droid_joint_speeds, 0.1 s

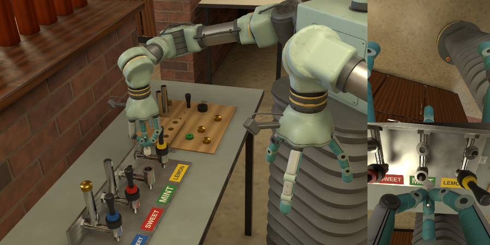R joints 65 55 -63 105 -145 123 -12, 472 -325 172, -1 0 -100, -97 -26 1, 2, tips 0 -10 146, 8 4 146, -7 4 147. L joints 102 48 -79 121 -119 129 -60, 399 214 354, 0 0 -100, 0 -100 0, 142, tips 0 82 147, 71 -41 147, -71 -41 147. Torso joints 460. Base. Camera 862 665 849, -40 -76 -51, -87 50 -6

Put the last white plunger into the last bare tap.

[-0.13, -0.10, -0.02, -0.09, -0.05, -0.16, 0.08, 1.00, 0.000, 0.000, 0.000, 0.000, 0.000, 0.000, 0.000, 0.000, 0.000, 0.00, 0.00, 0.00, 0.00, 0.00, 0.00, 0.01, 0.00, 0.000, 0.000, 0.000, 0.000, 0.000, 0.000, 0.000, 0.000, 0.000, 0.000, 0.000, 0.000, 0.00]
